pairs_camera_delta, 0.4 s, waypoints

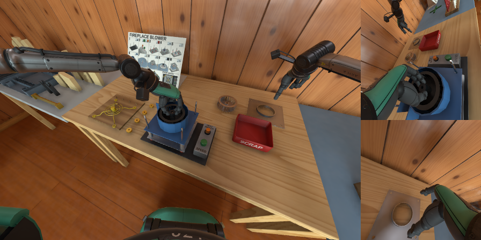R 473 -135 570, 2 66 75, 69 -55 47, 96, tips 15 -12 123, 23 102 125, 6 107 125, -10 40 66, -21 39 60. L -34 -33 481, 1 65 76, -95 25 -20, 17, tips 15 -31 124, 24 -62 125, 6 -62 125, -10 -41 58, -21 -40 53. Base. Head 4 41. Camera 483, -1 -66 -75

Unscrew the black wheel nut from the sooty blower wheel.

R: position x=+0 y=+0 z=+0 rotation rx=-0.1 ry=-0.2 rz=-0.2 grip=-1 index index_x=+1 index_y=+3 index_z=-1 middle middle_x=+0 middle_y=+0 middle_z=+0 ring ring_x=+0 ring_y=+1 ring_z=-1 little little_x=-1 little_y=+1 little_z=+0 | L: position x=+0 y=+0 z=-1 rotation rx=-0.4 ry=-20.7 rz=-24.4 grip=-14 thumb thumb_x=+2 thumb_y=-17 thumb_z=-5 index index_x=-2 index_y=+10 index_z=-3 middle middle_x=-1 middle_y=+9 middle_z=-4 ring ring_x=+0 ring_y=+0 ring_z=-1 little little_x=+0 little_y=-1 little_z=-2 | base forward=+0 left=+0 turn_left=+0.0
